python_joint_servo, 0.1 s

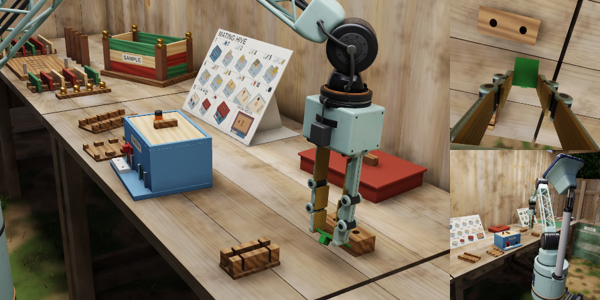R joints 79 42 84 -3 57 -46, 184 -846 88, -5 4 -100, -51 -86 -1, 49. Torso joints 46. Base. Camera -807 -1092 634, 84 39 -37, 42 -91 0
arm.servo_j([1.374, 0.735, 1.464, -0.053, 0.992, -0.809])
arm.gripper.move(0.049)
torso.move(0.046)
base.move(0.000, 0.000, 0.000)

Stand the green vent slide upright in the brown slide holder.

arm.servo_j([1.323, 0.775, 1.391, -0.187, 1.171, -0.689])
arm.gripper.move(0.044)
